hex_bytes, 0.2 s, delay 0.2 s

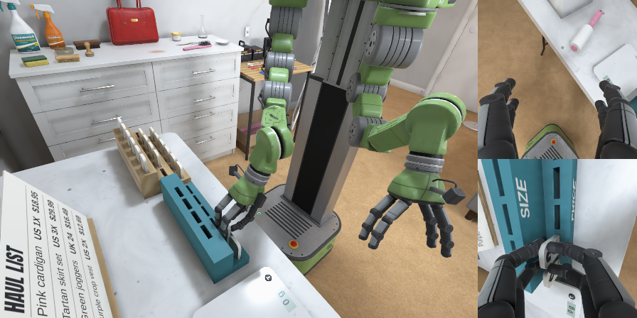R 7 542 429, -36 90 -23, 74 43 52, 3, tips 18 -27 148, 18 -7 133, -18 -8 132, -18 -27 148. L 359 423 308, -8 88 -47, -100 -8 3, 126, tips 18 74 147, 18 -74 147, -18 -74 147, -18 74 147. Base. Camera 611, 3 60 80, 100 -6 0

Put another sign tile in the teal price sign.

80780380A800800800FFF800800800800800800800800800800800800800800800800800800000800800800800800800800800800800800800800800800
